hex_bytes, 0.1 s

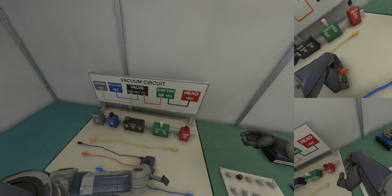R 426 407 266, -71 57 41, 64 28 72, 14, tips 17 27 106, 17 67 108, 6 44 74, -10 40 66, -21 39 60. L 31 681 233, 13 99 -3, -21 0 -98, 14, tips 17 -26 106, 17 -67 108, 6 -43 74, -10 -40 66, -21 -39 60. Base. Camera 682, 0 57 82, 100 0 0

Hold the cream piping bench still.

800800800800800800DB0800800800800800800800800800800800800800800800800800800800800800D9E800800800800800800800800800800800800800800800800800800
